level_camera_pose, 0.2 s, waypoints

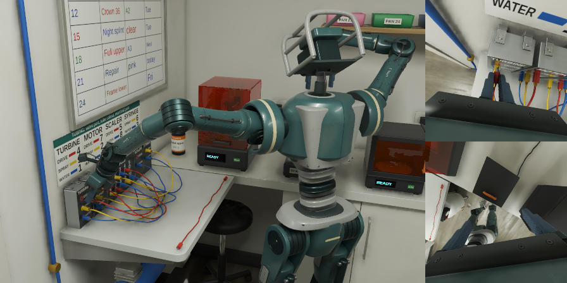R 461 346 1759, 0 100 0, 91 0 42, 110. L -407 656 1289, -48 86 15, 29 0 96, 12. Base. Camera 773, 1 33 95, 100 -2 0
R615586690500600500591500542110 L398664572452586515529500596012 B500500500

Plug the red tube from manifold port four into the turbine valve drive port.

L394664574452586514528500596000
